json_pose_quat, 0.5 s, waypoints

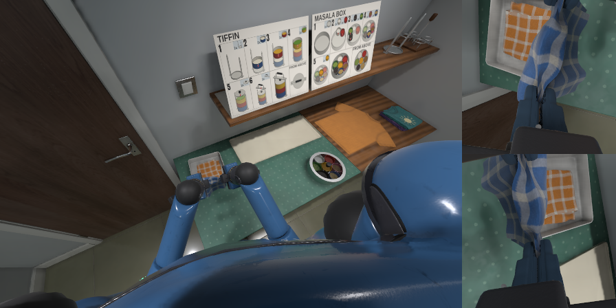R 420 -84 243, 45 23 -86, 88 5 48, 5. L 415 23 243, 48 -12 -87, -88 -4 -48, 7. Base. Camera 101 -18 911, 53 -16 -83, -28 -96 0
{"right": {"position": [0.420, -0.084, 0.243], "rotation": [0.097, 0.646, 0.717, 0.245], "gripper": 0.005}, "left": {"position": [0.415, 0.023, 0.243], "rotation": [0.129, -0.687, 0.679, -0.222], "gripper": 0.007}, "base": [0.000, 0.000, 0.000]}

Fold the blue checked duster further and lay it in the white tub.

{"right": {"position": [0.418, -0.085, 0.225], "rotation": [0.098, 0.646, 0.716, 0.245], "gripper": 0.007}, "left": {"position": [0.413, 0.023, 0.225], "rotation": [0.131, -0.688, 0.679, -0.221]}}
